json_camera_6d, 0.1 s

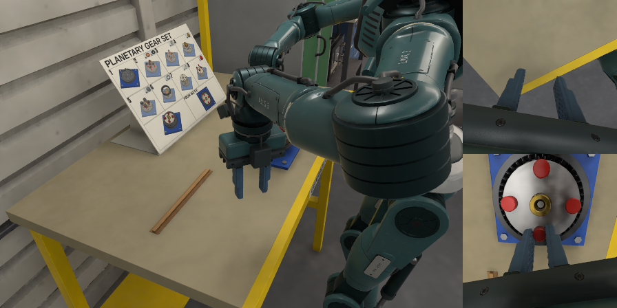R 90 -64 962, 6 75 66, 98 8 -18, 17. L 38 66 681, 1 84 54, 93 -20 29, 40. Base. Camera 563, -4 -83 -55
{"right": {"position": [0.090, -0.064, 0.962], "rotation": [0.189, -0.660, 0.727, 0.980, 0.081, -0.181], "gripper": 0.017}, "left": {"position": [0.038, 0.066, 0.681], "rotation": [-0.355, -0.505, 0.787, 0.935, -0.205, 0.291], "gripper": 0.040}, "base": [0.000, 0.000, 0.000]}

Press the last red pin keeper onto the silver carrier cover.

{"right": {"position": [0.091, -0.066, 0.962], "rotation": [0.189, -0.660, 0.727, 0.980, 0.082, -0.181], "gripper": 0.032}, "left": {"position": [0.038, 0.066, 0.681], "rotation": [-0.356, -0.504, 0.787, 0.934, -0.204, 0.292], "gripper": 0.040}, "base": [0.000, 0.000, 0.000]}
